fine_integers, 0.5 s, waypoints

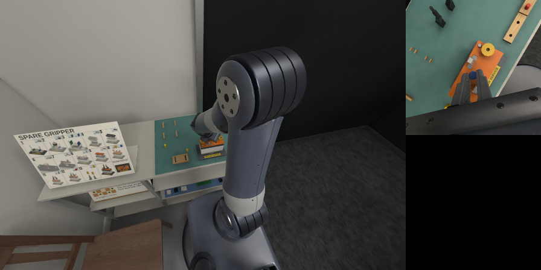R 431 1 146, 30 -32 -90, -71 -70 1, 14. Base. Head -13 52. Camera 14 151 732, 60 -15 -79, -23 -97 1
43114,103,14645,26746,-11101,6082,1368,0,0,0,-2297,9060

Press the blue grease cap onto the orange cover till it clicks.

43104,-26,13967,26719,-11108,6211,0,8,19,-2,-2295,9060
